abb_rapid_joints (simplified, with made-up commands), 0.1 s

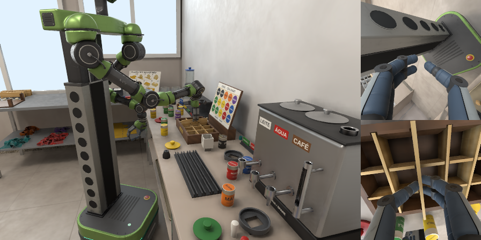R joints -49 44 56 32 -87 112, 473 301 871, 6 -8 -99, 48 -87 10, 0, tips 0 -9 145, 12 7 146, -12 8 146. L joints 2 -56 130 0 -74 -142, 42 164 730, -49 -42 -77, 59 49 -64, 12, tips 0 15 145, 12 -14 146, -12 -14 147. Torso joints 577. Base. Camera 762 -1048 1358, -26 90 -34, 96 28 0
T_ROB_R: MoveAbsJ [-49.1,44.1,56.4,31.7,-87.2,112.1], v10, fine, tool0;
T_ROB_R: g_MoveTo 0.0;
T_ROB_R: Set_thumb [0.0,-9.4,144.6];
T_ROB_R: Set_index [11.5,7.3,146.0];
T_ROB_R: Set_middle [-11.5,7.6,145.9];
T_ROB_L: MoveAbsJ [1.8,-55.9,130.0,0.2,-73.9,-141.7], v10, fine, tool0;
T_ROB_L: g_MoveTo 12.1;
T_ROB_L: Set_thumb [0.0,15.0,145.1];
T_ROB_L: Set_index [11.5,-14.2,146.5];
T_ROB_L: Set_middle [-11.5,-14.3,146.5];
Set_torso [576.8];
Set_base [0.0,0.0,0.0];

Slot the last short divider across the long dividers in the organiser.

T_ROB_R: MoveAbsJ [-49.1,44.0,55.4,31.7,-86.3,111.5], v40, fine, tool0;
T_ROB_R: Set_thumb [0.0,13.0,132.8];
T_ROB_R: Set_index [11.5,-12.3,135.4];
T_ROB_R: Set_middle [-11.5,-12.2,135.0];
T_ROB_L: g_MoveTo 12.2;
T_ROB_L: Set_thumb [0.0,14.4,144.9];
T_ROB_L: Set_index [11.5,-14.3,146.4];
T_ROB_L: Set_middle [-11.5,-14.4,146.5];
Set_base [0.1,0.0,0.0];
